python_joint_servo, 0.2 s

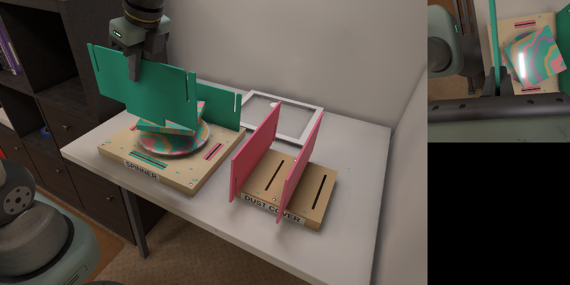R joints -9 -12 -31 113 13 84 -111, 338 -79 268, 1 34 -94, 100 -5 0, 5. Torso joints 353. Base. Camera -55 -499 507, 69 40 -61, 51 -86 0
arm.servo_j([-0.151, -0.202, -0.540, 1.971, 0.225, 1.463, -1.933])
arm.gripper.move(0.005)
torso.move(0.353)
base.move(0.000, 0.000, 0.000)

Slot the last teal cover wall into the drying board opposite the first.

arm.servo_j([-0.165, -0.201, -0.529, 2.070, 0.228, 1.374, -1.974])
arm.gripper.move(0.000)
